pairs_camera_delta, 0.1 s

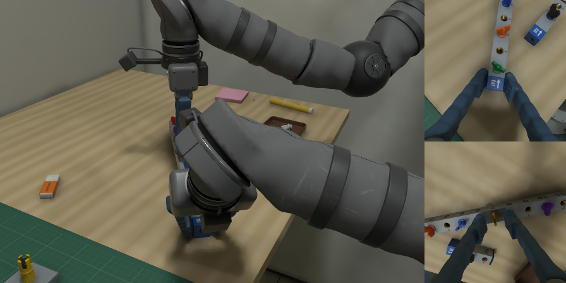R -55 0 770, -1 89 46, -15 -46 87, 29. L -17 122 610, -12 46 88, 98 -7 17, 24. Camera 1207, 1 -89 -46

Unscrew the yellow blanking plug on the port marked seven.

R: position x=+0 y=+10 z=+4 rotation rx=-0.5 ry=-1.4 rz=-0.7 | L: position x=+0 y=+0 z=+0 rotation rx=+0.0 ry=-0.1 rz=+0.0 grip=-24
